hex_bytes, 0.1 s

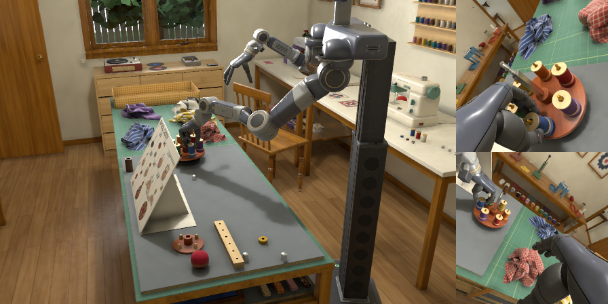R 45 523 2087, 0 100 0, -98 0 -18, 96, tips 15 -12 123, 21 106 124, 4 106 125, -13 107 122, -28 104 102. L -172 732 1794, -2 100 -1, 83 1 -56, 24, tips 15 -26 124, 24 -64 125, 6 -66 125, -10 -42 56, -22 -42 51. Base. Camera 841, -1 39 92, 100 2 0

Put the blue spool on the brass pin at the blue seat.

800800800800800800000800800800800800800800800800800800800800800800800800800800800800E85800800800800800800800800800800800800800800800800800800
